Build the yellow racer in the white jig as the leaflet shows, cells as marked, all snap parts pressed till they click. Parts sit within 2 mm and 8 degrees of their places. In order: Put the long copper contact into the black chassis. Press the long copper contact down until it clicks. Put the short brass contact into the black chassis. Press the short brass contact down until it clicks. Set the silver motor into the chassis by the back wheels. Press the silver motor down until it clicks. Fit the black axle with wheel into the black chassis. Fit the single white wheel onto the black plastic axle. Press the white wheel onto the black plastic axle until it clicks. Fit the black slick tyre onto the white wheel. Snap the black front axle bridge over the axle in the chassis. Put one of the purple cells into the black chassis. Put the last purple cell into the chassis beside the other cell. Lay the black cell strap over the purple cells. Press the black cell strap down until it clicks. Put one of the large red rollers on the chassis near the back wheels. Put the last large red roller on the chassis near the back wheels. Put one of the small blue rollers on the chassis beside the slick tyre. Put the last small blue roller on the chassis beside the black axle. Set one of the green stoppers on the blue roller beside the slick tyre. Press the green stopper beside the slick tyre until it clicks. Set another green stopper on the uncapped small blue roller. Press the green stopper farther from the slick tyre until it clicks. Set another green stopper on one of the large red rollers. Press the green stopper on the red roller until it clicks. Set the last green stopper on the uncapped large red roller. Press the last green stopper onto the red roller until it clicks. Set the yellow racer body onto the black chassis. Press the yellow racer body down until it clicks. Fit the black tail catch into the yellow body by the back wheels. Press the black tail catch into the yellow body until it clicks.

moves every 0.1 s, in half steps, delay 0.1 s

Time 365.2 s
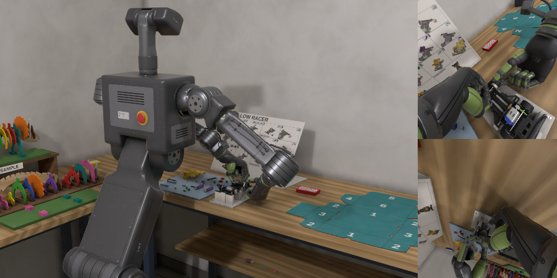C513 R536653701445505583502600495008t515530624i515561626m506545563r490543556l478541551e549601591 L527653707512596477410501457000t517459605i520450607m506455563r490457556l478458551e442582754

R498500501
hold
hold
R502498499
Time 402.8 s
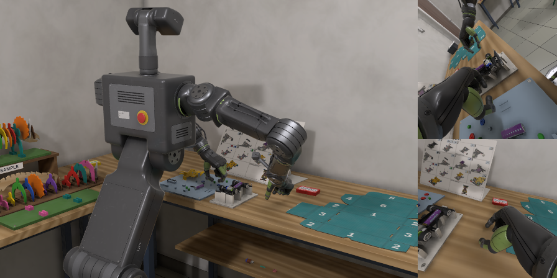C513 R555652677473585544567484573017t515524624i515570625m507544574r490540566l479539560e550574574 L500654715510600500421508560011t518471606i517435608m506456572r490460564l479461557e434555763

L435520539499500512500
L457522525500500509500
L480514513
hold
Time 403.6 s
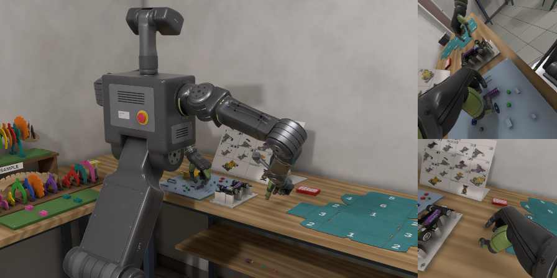C513 R555652676473585544567484573017t515524624i515570625m507544574r490540566l479539560e550574574 L485659725500600499420501560011t517471606i517435608m506456574r490460566l478461559e428552765

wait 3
L500498500
hold
hold
Le493506504
Re499500498 L497498499499500498500e492508502
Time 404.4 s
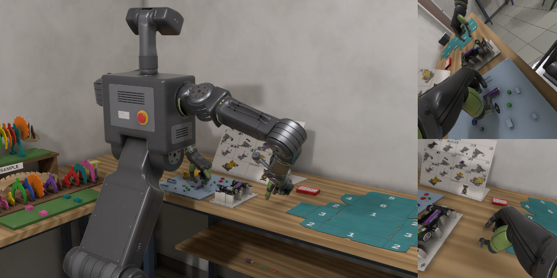C513 R555652676472585544567484573017t515524624i515570625m507544574r490540566l479539560e550574574 L485659725500600499420501560011t517471606i517435608m506456574r490460566l478461559e429551765

Re500502500 Le490508503
Le500502500
Re500498500 L499496498e496504502
Re500498500 Le493506504
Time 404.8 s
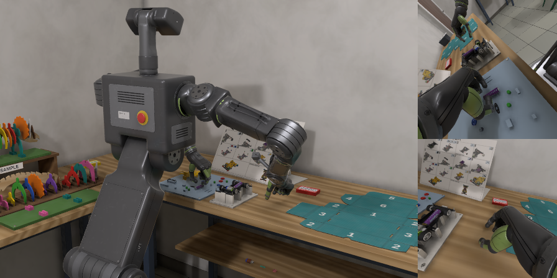C513 R555652676473586544567484573017t515524624i515570625m507544574r490540566l479539560e550574574 L485659725501600499420501560011t517471606i517435608m506456574r490460566l478461559e428552765

Le492508502
Re499500498 L499498498498500501500e490510503
Re500500500 Le488512504
hold
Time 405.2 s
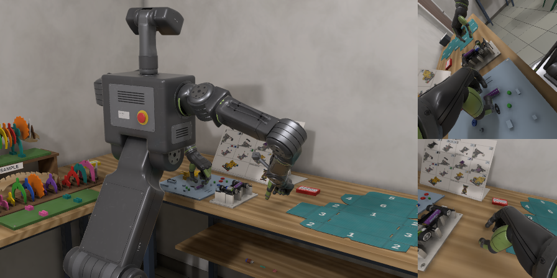C513 R555652676473586544567484573017t515524624i515570625m507544574r490540566l479539560e550574574 L485659725501600498420502560011t517471606i517435608m506456574r490460566l478461559e427553765

Le485514506
hold
Re499500498 L496498500e476520506
Le463534508
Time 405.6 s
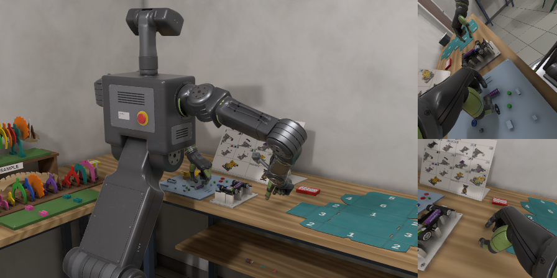C513 R555652676472586544567484573017t515524624i515570625m507544574r490540566l479539560e550574574 L485659725499600499420500560011t517471606i517435608m506456574r490460566l478461559e424555766

Le450552508
Le444562505
Le458544502
hold
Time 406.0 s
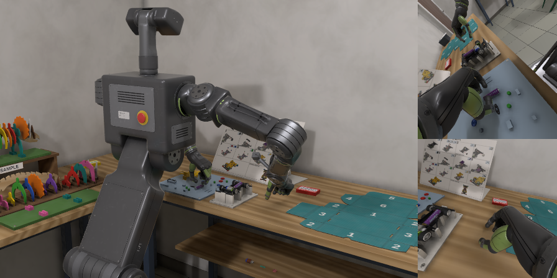C513 R555652677473585544567484573017t515524624i515570625m507544574r490540566l479539560e550574574 L485659725500600499420500560011t517471606i517435608m506456574r490460566l478461559e414565768

hold
L515488490500500496500t500495500i500505500e502506499
L534476480501500493500e507518496
L559472467503500489500e519542490
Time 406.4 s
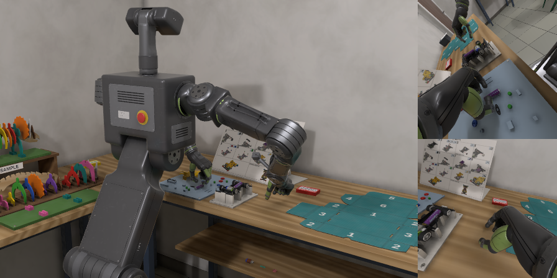C513 R555652676472585544567484573017t515524624i515570625m507544574r490540566l479539560e550574574 L487658724501600499420501560010t517471606i518436608m506456574r490460566l478461559e412568768

L581474457503498485500i500505500e529564482
L594474451504496482500t500499500i500505500e534588471
L596474450507496483500t500499500e534602457
L594476451506498481500t500497500i500505500e543596448
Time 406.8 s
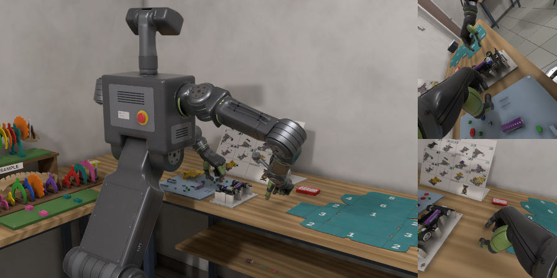C513 R555652676473586544567484573017t515524624i515570625m507544574r490540566l479539560e550574574 L504653715511599502420508560002t517466606i518442608m506456574r490460566l478461559e418581764

L589478455506498481500t500497500i500505500e550580444
L569490464504498486500t500497500i500505500e541562449
L543502475503498489500t500497500i500504499e526546459
L519506488t500497500e511526478
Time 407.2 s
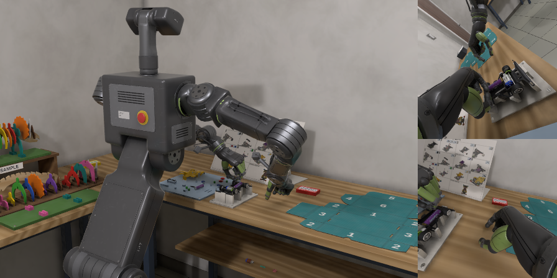C513 R555652676472585544567484573017t515524624i515570625m507544574r490540566l479539560e550574574 L524649706523597506420515558000t517463606i519447608m506456574r490460566l478461559e428599752

Lt500496500e504510491
L497498499t500496500i500501500
Lt500498500
Lt501498498i501503498m500500499r500500499l501500499
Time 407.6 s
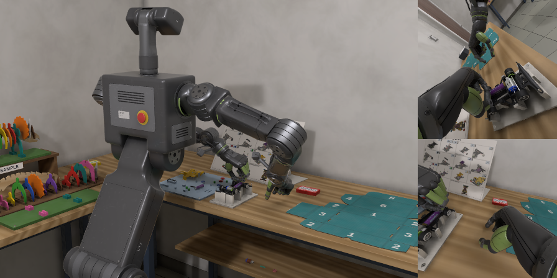C513 R555652676473586544567484573017t515524624i515570625m507544574r490540566l479539560e550574574 L527649704525596507420517558000t517460607i519448608m506456574r490460566l478461559e429602750

Lm500500497r500500497l501499498
Ll501500497
L499498498t500498499m500500497r500500497l500500498
Lm500500497r500499498l500499498
L497498499r500499498
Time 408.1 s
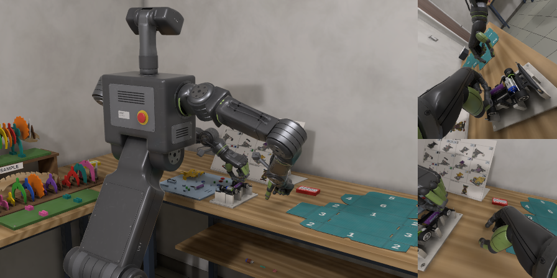C513 R555652676473585544567484573017t515524624i515570625m507544574r490540566l479539560e550574574 L527650704525596507421517558000t518460606i520449607m506456571r490460563l479461557e429602749

hold
hold
L497498499
L496500497e499510494
L496502497i500502499e496516488
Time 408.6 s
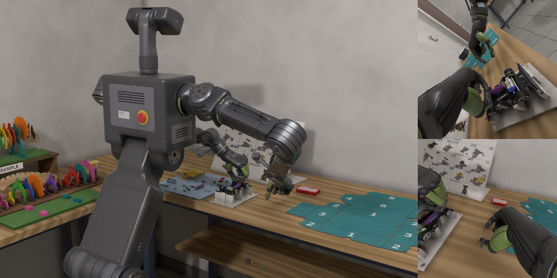C513 R555652676473586544567484573017t515524624i515570625m507544574r490540566l479539560e550574574 L527650704525596507421517558000t517460606i520449607m506456568r490459561l479460555e429602749

L496502497e496516488
L496502497e496516488
L495504498e496516488
L495506498i501503499e496516488
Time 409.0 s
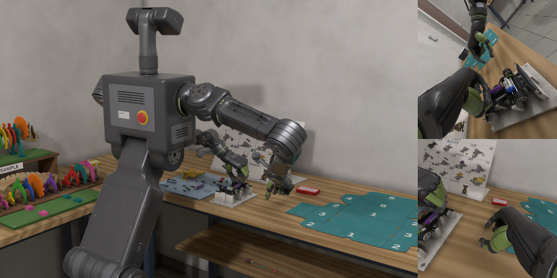C513 R555652676473586544567484573017t515524624i515570625m507544574r490540566l479539560e550574574 L527650703526596507421517558000t517460606i519449607m506456568r490459561l479460555e428606747

Lt501495498i501505498m500500498r500499498l500500498e498516488
L496508500m500500497r500500497e497518486
L496510497r500499497l500499498e497516486
L498498501500500500500m500500497r500499497l500499498e503498501
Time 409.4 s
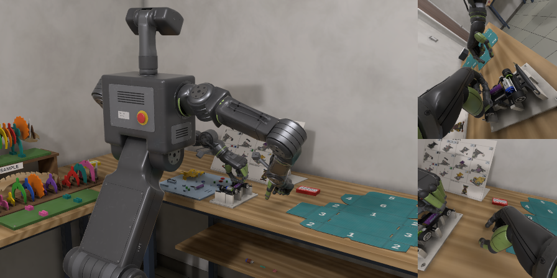C513 R555652676473585544567484573017t515524624i515570625m507544574r490540566l479539560e550574574 L527651703526596506421518558000t517460606i520450607m506456566r490459559l478460554e426609745

Ll500499498
Lm500499498r500499498
L498500501
Lm500499499
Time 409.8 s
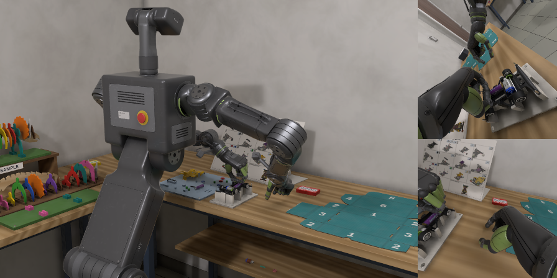C513 R555652676472585544567484573017t515524624i515570625m507544574r490540566l479539560e550574574 L527650703526596506421517558000t517460606i520450607m506455564r490457557l478458551e427609745

hold
Li500504498
L498490501501500502500t501498499i500501499m500501501r500500501l500500501
L498480501t501504500i499493500m500501505r500503503l500500503e503502496
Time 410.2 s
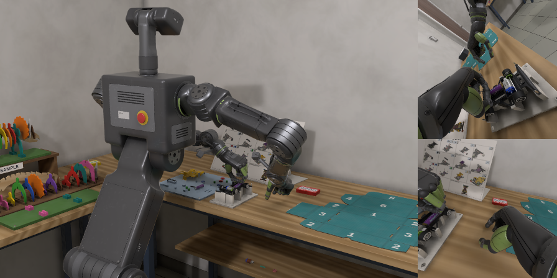C513 R555652676473585544567484573017t515524624i515570625m507544574r490540566l479539560e550574574 L527650703526596506421517558000t517460606i520450607m506455563r490457556l478458551e427609745

L500470500t500509501i498487501m500501510r500503506l500502504e503506494
L497470499t500511502i498487501r500502508l501502507e502506495
L497478499m500500506l501502505
Lt500503500i499497500l501501504
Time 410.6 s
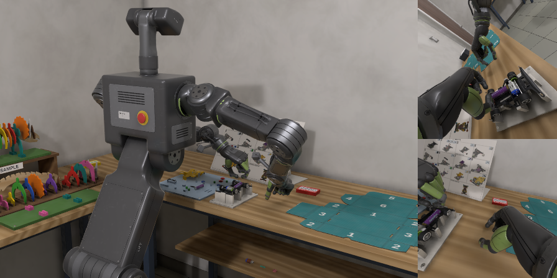C513 R555652676472585544567484573017t515524624i515570625m507544574r490540566l479539560e550574574 L527645704525597507421517559008t518469607i518437608m506456572r490460563l478460557e427609744

Lr500500502
Lt500500499m500500501
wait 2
L494504497
L491512491
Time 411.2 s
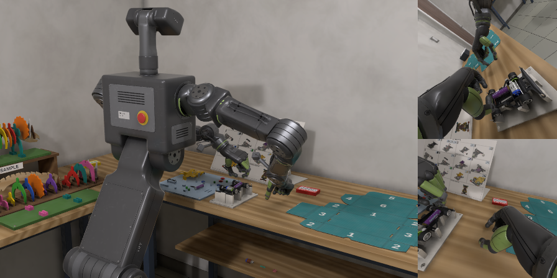C513 R555652676473586544567484573017t515524624i515570625m507544574r490540566l479539560e550574574 L527645704525597507421517559010t518471607i517435608m506456574r490460566l479461560e427609744

L489518488
L489522488
L492520493
L495516496
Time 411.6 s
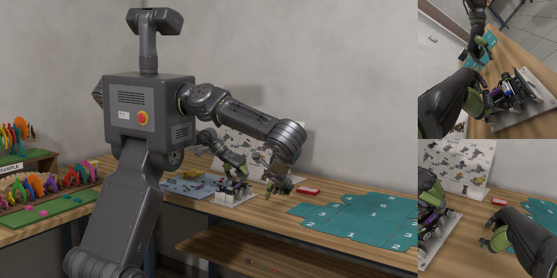C513 R555652676473586544567484573017t515524624i515570625m507544574r490540566l479539560e550574574 L525649701525597507421517559010t518471607i517435608m506456574r490460566l479461560e425612743

L497508499
hold
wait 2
L498500501
hold
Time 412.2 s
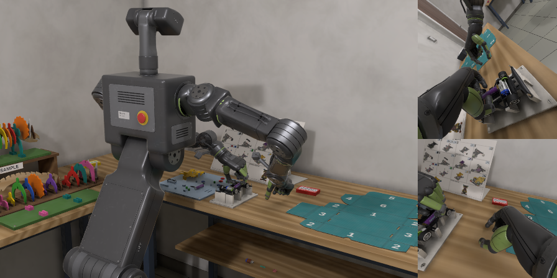C513 R555652676473585544567484573017t515524624i515570625m507544574r490540566l479539560e550574574 L525651701525597507421517559010t518471607i517435608m506456574r490460566l479461560e425613742

L497502499
L497502499
L497502499
hold
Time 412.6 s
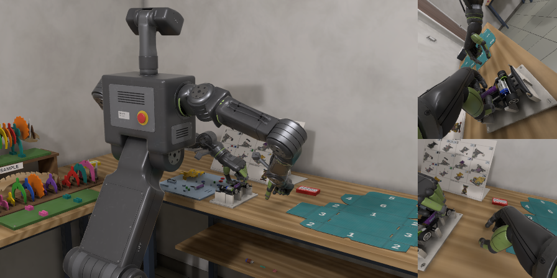C513 R555652676473585544567484573017t515524624i515570625m507544574r490540566l479539560e550574574 L525652701525597507421517558010t518471607i517435608m506456574r490460566l479461560e425613742

hold
hold
Lt500496500i501505500
Lt500495500
